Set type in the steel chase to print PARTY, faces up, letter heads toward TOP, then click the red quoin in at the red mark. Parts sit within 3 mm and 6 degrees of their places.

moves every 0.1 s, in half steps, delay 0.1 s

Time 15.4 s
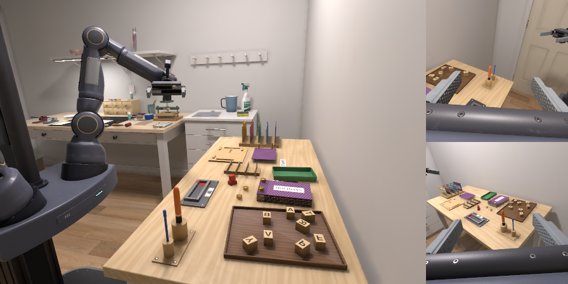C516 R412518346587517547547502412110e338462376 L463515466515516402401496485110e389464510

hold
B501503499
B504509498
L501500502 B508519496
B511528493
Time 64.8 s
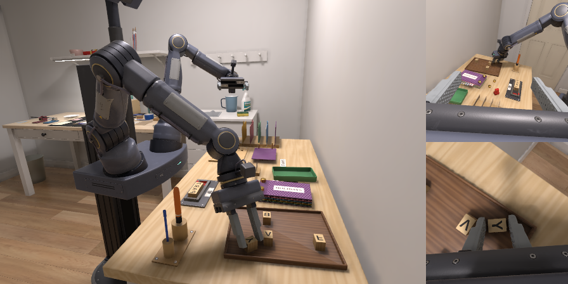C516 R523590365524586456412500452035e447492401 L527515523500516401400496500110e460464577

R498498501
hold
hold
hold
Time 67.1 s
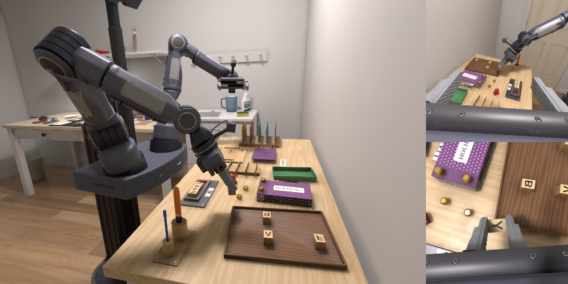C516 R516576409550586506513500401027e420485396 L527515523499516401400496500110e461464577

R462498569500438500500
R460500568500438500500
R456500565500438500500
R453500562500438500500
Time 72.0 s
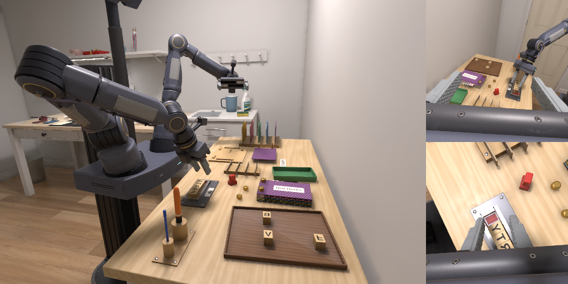C516 R494579445532587536574500433038e414492390 L527515522500516401400496500110e461464577

R524490505499560503500
R524492505499562503500
R525492507500562500500
R525492507500562500500
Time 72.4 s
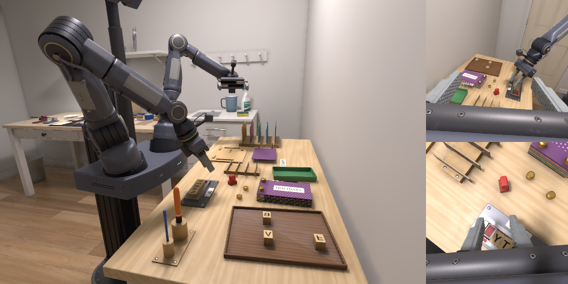C516 R499577446543589517537500407038e420476407 L527515523500516401400496500110e461464577

R524496505501560502500
R525498507501560502500
R524498505499562503500
R524498505501562502500
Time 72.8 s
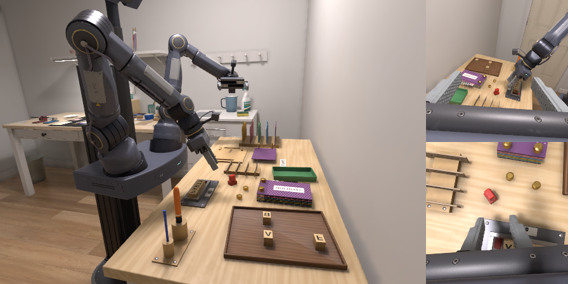C516 R505576447546589497492500400038e430471417 L527515523500516401400496500110e461464577

R525500507501560502500
R525500507501560502500
R524502505501560502500
R524502505503558501500
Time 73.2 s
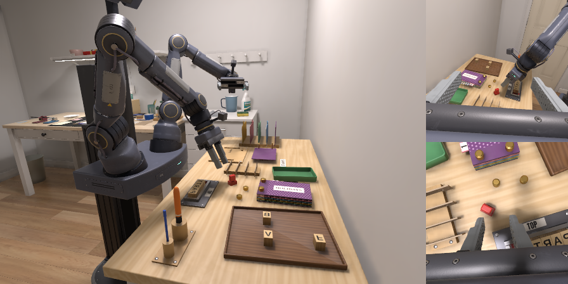C516 R511576448538590477448500414038e443473423 L527515523500516401400496500110e461464577

R522502506503554501500
R519504505501546502500e547520517
R518506505500536500500
R510512502500520500500
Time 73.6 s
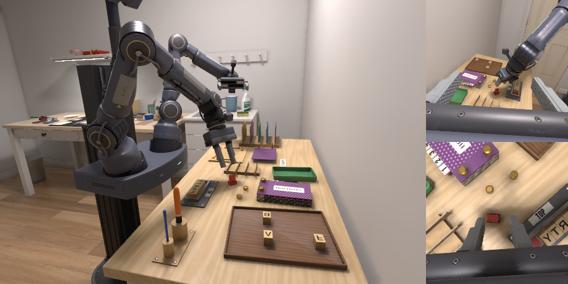C516 R516577450524591465419500442038e455478428 L527515523500516401400496500110e461464577

R504514500
R500510500502502499500
hold
hold
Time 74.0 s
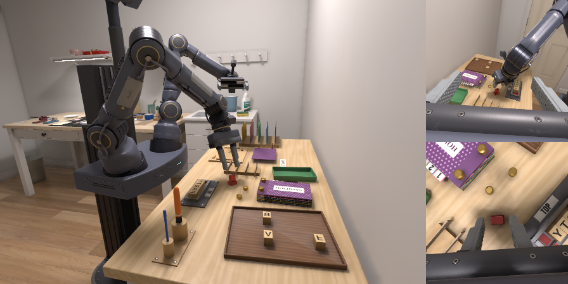C516 R518580450521591463413500450038e459480429 L527515523500516401400496500110e461464577

R499498498
R499500498
R499512498
R498524501
R498532501
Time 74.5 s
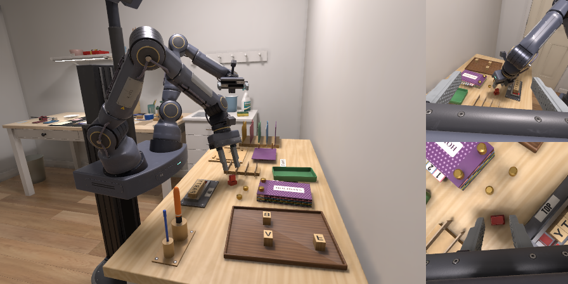C516 R518581450521591464413500450038e460480429 L527515523500516401400496500110e461464577

R498536501
R497530499
R497520499
R497510499
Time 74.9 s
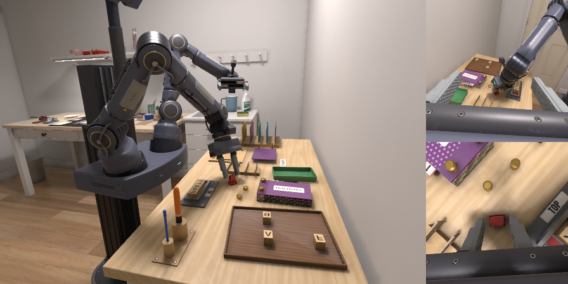C516 R518589450521591464413500450038e464483430 L527515523500516401400496500110e461464577

hold
hold
R498498501500500500474
hold
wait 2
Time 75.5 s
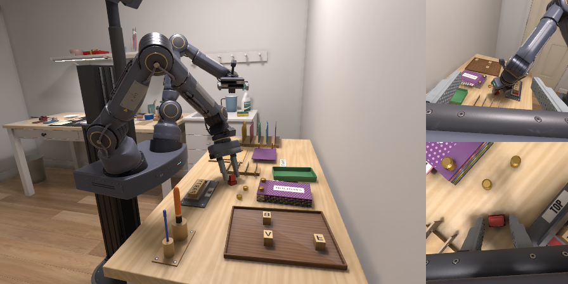C516 R518590450521591464413500450038e465484430 L527515523500516401400496500110e461464577

hold
hold
hold
hold
R499486498
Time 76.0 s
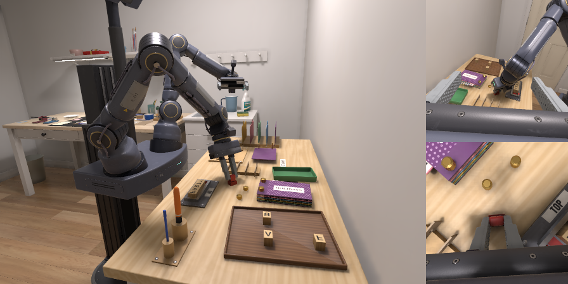C516 R518590450521591464413500450021e465484430 L527515523500516401400496500110e461464577

R497470499500504500500
R493462499500514500500
R489460500500522500500
R478462501500528500500
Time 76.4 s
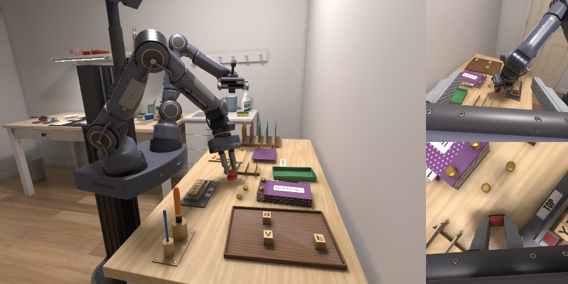C516 R518584450518591462410500456021e462482430 L527515523500516401400496500110e461464577

R470464500500534500500
R461474500500536500500
R454482498498536501500
R451490497498536501500
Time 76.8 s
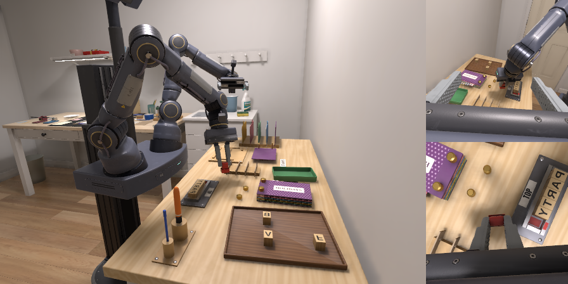C516 R511577450508591459402500481021e458478432 L527515523499516401400496500110e461464577

R452496499500534500500
R448500501500536500500
R450502500500534500500
R454506498500532500500
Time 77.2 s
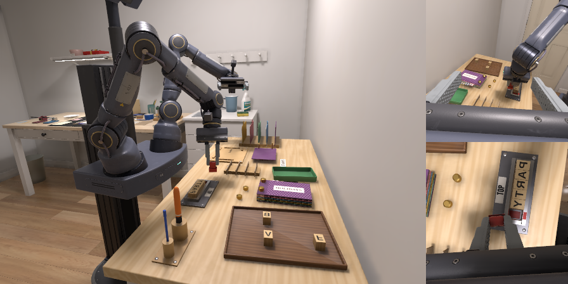C516 R500577450497591458400500508021e456476433 L527515523499516401400496500110e461464577

R462510499500528500500
R471520499501520502500
R483526501503510501500
R491524500
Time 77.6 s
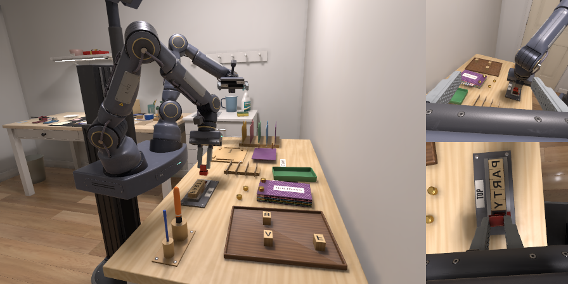C516 R493580450489591459403500525021e455475434 L527515523500516401400496500110e461464577

R495518498e511510495
R497512499e511510495
R498506501
R498504501
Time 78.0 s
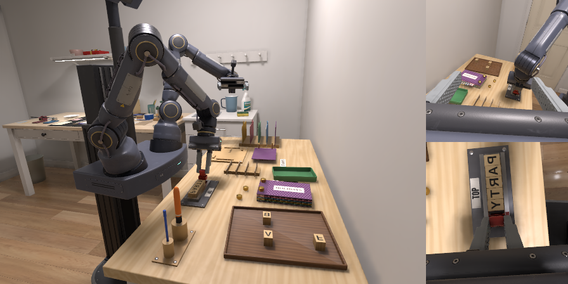C516 R492584450489591460403500526021e458477433 L527515523500516401400496500110e461464577

hold
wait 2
R498500496
R497502493
R497504493
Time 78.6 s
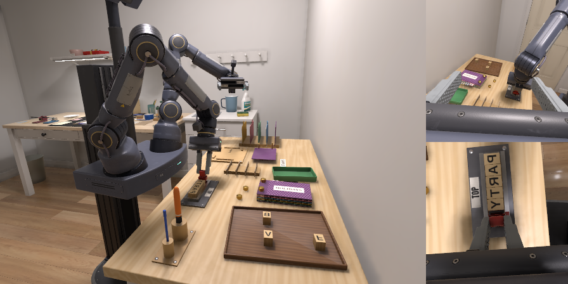C516 R492585450489591460403500526021e458478433 L527515523500516401400496500110e461464577

R498506494
R498508494
R497508497
R497508499
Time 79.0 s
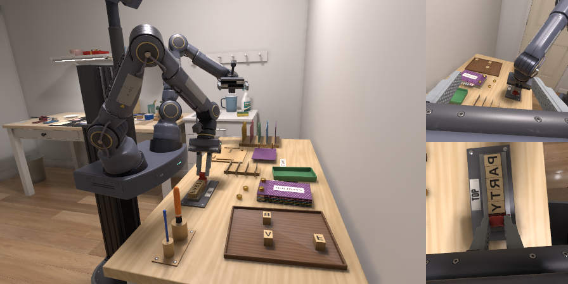C516 R492586449489591460403500526021e459478433 L527515523500516401400496500110e461464577

R498510501
R498508501
R497506499
R497506499
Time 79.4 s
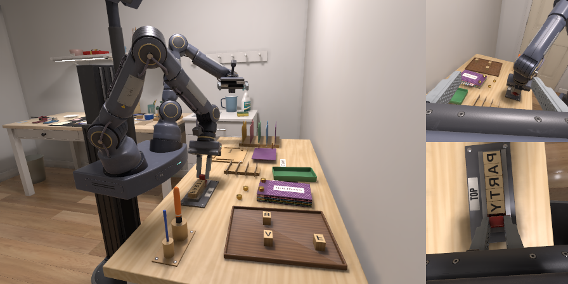C516 R492588449489591460403499526021e460479433 L527515523500516401400496500110e461464577

hold
R497506499500500500500
hold
hold
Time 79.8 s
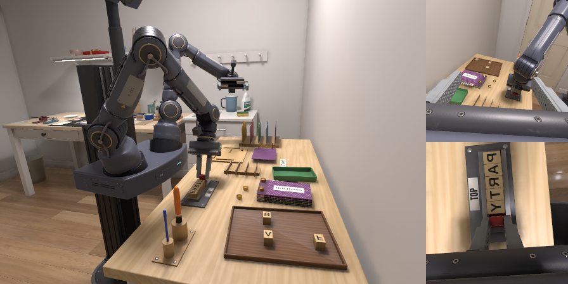C516 R492588449489591459403500526021e460479433 L527515523500516401400496500110e461464577

R497510499
R497512499
R496516500
R495520498
